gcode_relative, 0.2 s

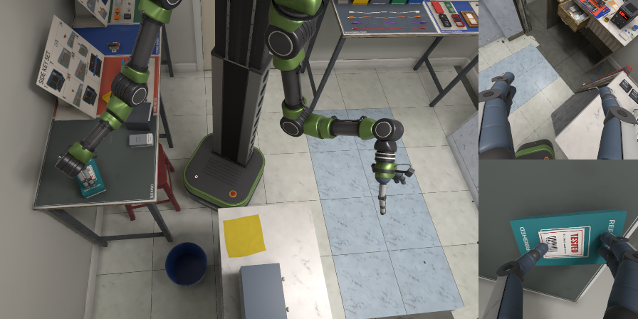R 579 -396 59, -4 -6 -100, 59 80 -7, 78, tips 0 -25 148, 12 71 144, -12 70 144. L 251 740 346, 20 61 -77, 97 -23 7, 126, tips 0 75 145, 12 -74 147, -12 -74 147. Base. Camera 857 376 1332, -44 -14 -89, -43 90 6

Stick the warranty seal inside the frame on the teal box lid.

T1 G91 G1 X0.8 Y-1.5 Z12.7 A0.7 B-0.7 C-0.5 S52.1
T1 M100 (thumb) 0.0 -2.1 0.0
T1 M100 (index) 0.0 -7.9 0.7
T1 M100 (middle) 0.0 -8.1 0.7
T2 G91 G1 X0.6 Y-0.1 Z-0.1
